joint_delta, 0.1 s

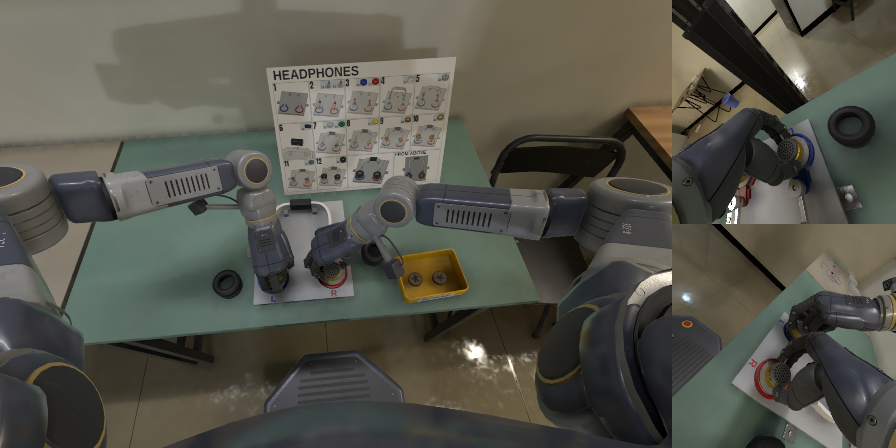R joints 42 65 -111 102 83 -45 -39, 341 -19 843, 0 0 -100, -9 100 0, 34, tips 11 22 124, 24 71 125, 6 71 125, -10 42 56, -22 42 51. L joints 29 74 -110 82 110 -85 -120, 342 111 843, 0 -1 -100, 99 16 0, 35, tips 20 -21 124, 24 -72 125, 6 -70 125, -10 -42 56, -22 -42 51. Torso joints 611. Base. Head -5 60. Camera 99 -6 1456, 50 -4 -87, -9 -100 0

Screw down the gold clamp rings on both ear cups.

R509499491509472515544485t508520496i498489498m500491497r500499501l500500500 L487501497494494489484485t495480495i499509498m500508498r500499500l501501500 B500500500 E500499
